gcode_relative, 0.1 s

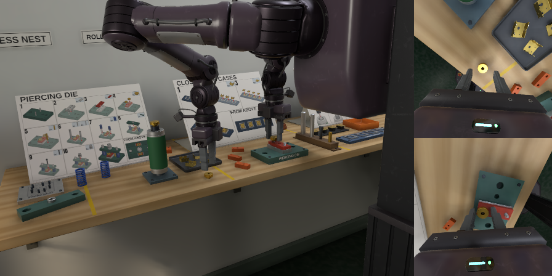R 458 -70 64, 0 0 -100, -96 -29 0, 36. L 386 231 48, 0 0 -100, 64 -76 1, 48. Base. Camera -466 633 399, 87 -41 -28, -44 -90 -5

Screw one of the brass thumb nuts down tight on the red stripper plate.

T1 G91 G1 X0.0 Y0.0 Z0.0 A0.0 B0.3 C10.6 S0.0
